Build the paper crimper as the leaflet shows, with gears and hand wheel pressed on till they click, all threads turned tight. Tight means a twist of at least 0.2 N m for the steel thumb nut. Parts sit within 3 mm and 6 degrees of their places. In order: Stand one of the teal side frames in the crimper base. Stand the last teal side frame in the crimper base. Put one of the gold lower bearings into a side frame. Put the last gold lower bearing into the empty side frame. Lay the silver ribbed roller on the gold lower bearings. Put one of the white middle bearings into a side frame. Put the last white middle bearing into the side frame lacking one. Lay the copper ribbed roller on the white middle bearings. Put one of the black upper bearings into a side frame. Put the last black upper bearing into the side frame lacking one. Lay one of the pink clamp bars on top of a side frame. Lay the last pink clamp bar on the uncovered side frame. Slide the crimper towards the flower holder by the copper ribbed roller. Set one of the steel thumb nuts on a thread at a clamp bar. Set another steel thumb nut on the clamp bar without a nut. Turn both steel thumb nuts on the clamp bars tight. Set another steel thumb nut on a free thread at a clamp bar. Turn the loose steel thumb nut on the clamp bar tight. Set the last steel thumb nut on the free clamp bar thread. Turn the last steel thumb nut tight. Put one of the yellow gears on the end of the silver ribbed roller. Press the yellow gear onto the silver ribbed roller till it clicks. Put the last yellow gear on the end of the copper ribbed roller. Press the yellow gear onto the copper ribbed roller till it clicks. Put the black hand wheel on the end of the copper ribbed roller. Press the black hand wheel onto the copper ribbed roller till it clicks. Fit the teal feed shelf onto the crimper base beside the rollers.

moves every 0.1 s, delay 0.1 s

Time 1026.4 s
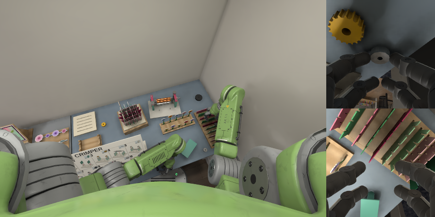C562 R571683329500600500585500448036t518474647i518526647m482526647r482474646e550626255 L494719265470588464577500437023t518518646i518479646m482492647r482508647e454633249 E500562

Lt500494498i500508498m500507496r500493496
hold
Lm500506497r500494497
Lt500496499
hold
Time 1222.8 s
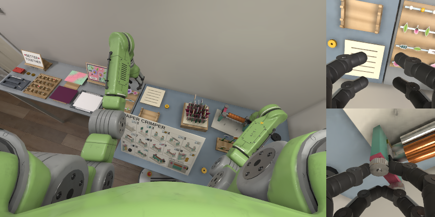C562 R632685324533591524441500581018t516482646i518516646m482506646r482496646e557640255 L458649365500600500401500515033t519525647i518475647m482476646r482525647e452607290 E500562

Rt500499499m500501499r500499499
R500499499500501500500t500498499i500501499m500501499r500499499
Rt501495499i500504499m500506499r500494499
R499500499t502488500i500512500m500518500r500482500
Rt502488501i500516501m500520501r500478501
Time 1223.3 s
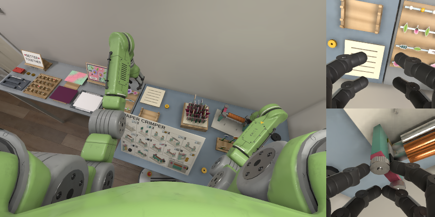C562 R632685324533591523442500582025t516479646i518519646m482509646r482493646e557640255 L458649365500600500401500515033t519525647i518475647m482476646r482525647e452607290 E500562

Rt501493501i500510501
Rt501500500i500502500
Rt501503500i500498500
hold
Rm500501500
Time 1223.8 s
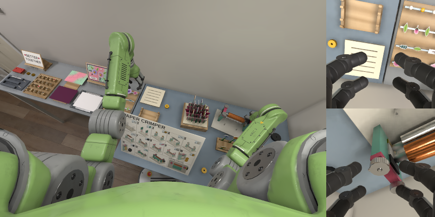C562 R632685324533591523442500582045t518470646i518531646m482529647r482471647e557640255 L458649365500600500401500515033t519525647i518475647m482476646r482525647e452607291 E500562

R500498499
R499490499
R498480500500498499500
R492473504497486497500
R484470510493473495500
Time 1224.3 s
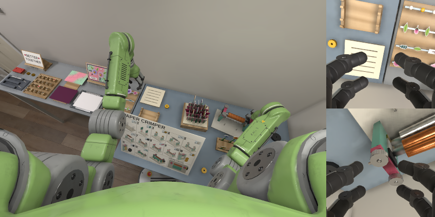C562 R630678325533591524436503577043t519471646i518530646m482529647r482471647e557639255 L458649365500600500401500515033t519525647i518475647m482476646r482525647e452607290 E500562

R472466516491462493500
R461463520490456492500
R452464522491454491500
R447467522492453490500
R444470521492453488500
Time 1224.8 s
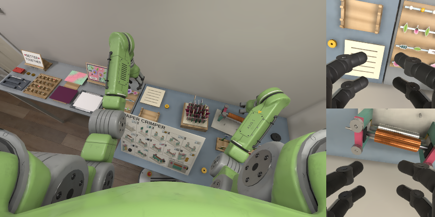C562 R612662334527591531404522517043t519471646i518530646m482529647r482471647e556636257 L458649365500600500401500515033t519525647i518475647m482476646r482525647e452607290 E500562

R443473520492453487500
R441477519492453487500
R440481519491454487500
R440484518491454486500
R441487517491454486500
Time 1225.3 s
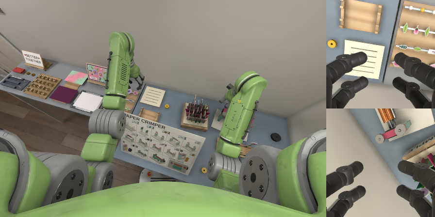C562 R582650345520591537433540438043t519471646i518530646m482529647r482471647e551631257 L458649365500600500401500515033t519525647i518475647m482476646r482525647e452607291 E500562

R442490516491454486500
R443493515491454485500
R444496515490454486500
R446499514490455486500
R449502513490455487500
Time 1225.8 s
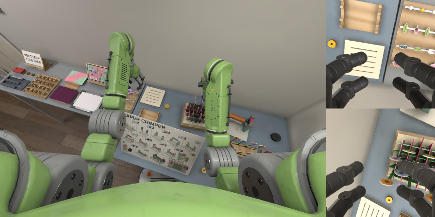C562 R549646355515593534522530407043t519471646i518530646m482529647r482471647e546623265 L458649365500600500401500515033t519525647i518475647m482476646r482525647e452607290 E500562

R451505512489454487500
R454508511488454488500
R457511510488454489500
R460516509488454490500
R463519509487454491500
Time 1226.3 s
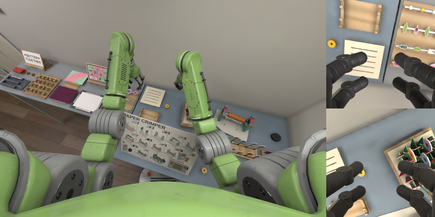C562 R525652360512597523589500453043t519471646i518530646m482529647r482471647e538616276 L458649365500600500401500515033t519525647i518475647m482476646r482525647e452607290 E500562

R468524508486454493500
R473528508486454494500
R478534506487454496500
R482541505486454498500
R489550504486454499500
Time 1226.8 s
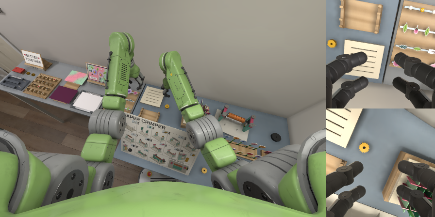C562 R510668363511599506592488537043t519471646i518530646m482529647r482471647e531611288 L458649364500600500401500515033t519525647i518475647m482476646r482525647e453607290 E500562

R495557503488456500500
R500559501490465502500
R503555500493474502500
R504546500497484502500
R504537499499491502500
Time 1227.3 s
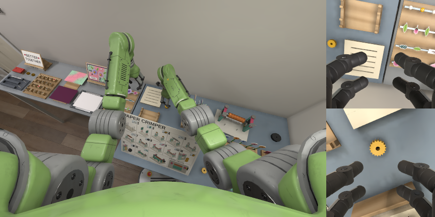C562 R509694364510599494558499582043t519471646i518530646m482529647r482471647e529613296 L458649364500600500401500515033t519525647i518475647m482476646r482525647e452607290 E500562

R503526499
R502517499
R501508499
hold
hold
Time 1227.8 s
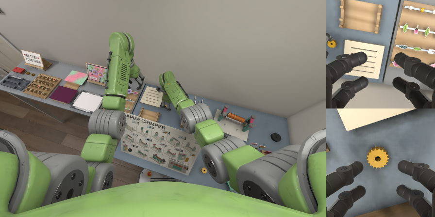C562 R509705364509599494554500584043t519471646i518530646m482529647r482471647e528615299 L458649364500600500401500515033t519525647i518475647m482476646r482525647e452607290 E500562

hold
hold
R501499499
R502499499500499500500
hold
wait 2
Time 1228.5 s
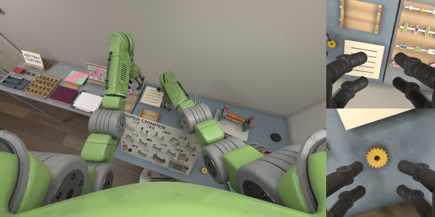C562 R510705364509599494553500585043t519471646i518530646m482529647r482471647e528616299 L458649364500600500401500515033t519525647i518475647m482476646r482525647e452607290 E500562

R499502498e499506501
R498506497500499500500e498506501
R498510497
R498510499
R500511498
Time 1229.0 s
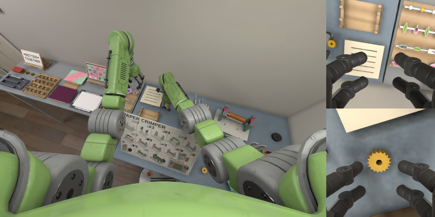C562 R509707364509599494552500585043t519471646i518530646m482529647r482471647e528616299 L458648364500600500401500515033t519525647i518475647m482476646r482525647e452606290 E500562

R500508499
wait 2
R501500498
hold
Rt500502500i500498500m500497500r500503500
Rt500504500i500495500m500495500r500506500
